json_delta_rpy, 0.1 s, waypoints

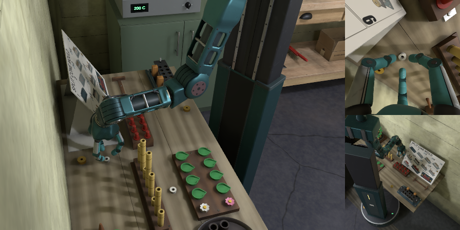R 439 -172 863, 0 0 -100, 13 99 0, 34, tips 0 -25 152, 22 13 152, -22 13 152. Base. Camera 910 544 1741, -57 -51 -64, -70 71 6

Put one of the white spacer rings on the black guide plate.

{"arm": {"position": {"x": 0.0, "y": -0.4, "z": -17.4}, "rotation": {"roll": -0.1, "pitch": -0.2, "yaw": -0.5}, "thumb": {"thumb_x": 0.0, "thumb_y": -0.3, "thumb_z": 0.2}, "index": {"index_x": 0.4, "index_y": 0.1, "index_z": 0.1}, "middle": {"middle_x": -0.1, "middle_y": 0.5, "middle_z": 0.1}}, "base": {"forward": 0.4, "left": 0.0, "turn_left": 0.0}}
